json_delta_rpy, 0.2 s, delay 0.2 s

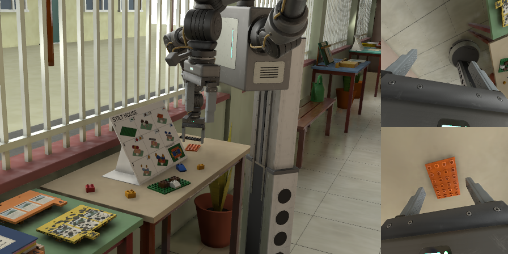R -39 -599 44, 0 0 -100, 81 -59 0, 86. L 427 468 466, 0 0 -100, 0 -100 0, 110. Base. Camera 894 1481 725, -39 -88 -26, -92 39 4

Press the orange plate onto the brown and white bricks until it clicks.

{"right": {"position": {"x": 0.0, "y": 0.1, "z": -9.1}}}
